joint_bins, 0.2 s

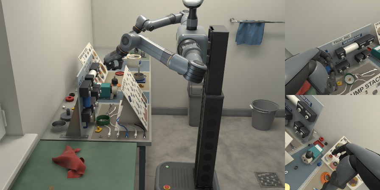R joints -36 99 39 141 77 -55 41, 460 -283 323, -1 0 -100, 97 23 -1, 71, tips 17 -13 122, 29 105 123, 6 44 75, -13 40 67. L joints -18 87 35 134 91 -66 46, 471 300 379, -3 -34 -94, -100 0 3, 6, tips 17 -30 107, 25 -60 109, 6 -45 64, -13 -42 57. Torso joints 719. Base. Camera 201 1881 949, 7 -91 -41, -100 -8 1

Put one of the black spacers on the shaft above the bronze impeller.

128 127 128 128 128 128 127 188 128 128 128 128 128 128 128 128 128 128 128 128 128 128 128 128 128 128 129 0 128 128 128 128 128 128 128 128 128 128 128 128 128 128 128 123
